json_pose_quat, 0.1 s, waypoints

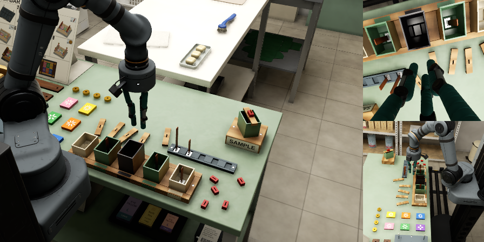R 407 -73 144, -1 0 -100, -51 86 1, 21. Base. Camera -326 -527 847, 71 31 -63, 42 -91 3
{"arm": {"position": [0.407, -0.073, 0.144], "rotation": [0.003, 0.267, -0.964, -0.002], "gripper": 0.021}, "base": [0.000, 0.000, 0.000]}

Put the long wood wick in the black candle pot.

{"arm": {"position": [0.477, -0.166, 0.130], "rotation": [-0.002, 0.263, -0.965, 0.000]}}
